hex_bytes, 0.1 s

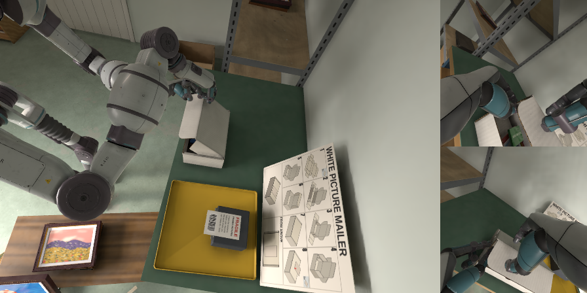R 5 649 578, 2 100 0, 100 -2 -10, 31, tips 21 23 153, 22 93 154, 9 54 93. L 14 724 637, 84 14 -53, -52 -8 -85, 0, tips 23 -46 154, 25 -66 155, 9 -56 78. Base. Camera 1692, 11 86 50, 99 -12 0

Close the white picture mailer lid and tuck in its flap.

8017FD809800800800BD5800800800800800800800800800800800800800800800FFF800800800800800800800800800800800800
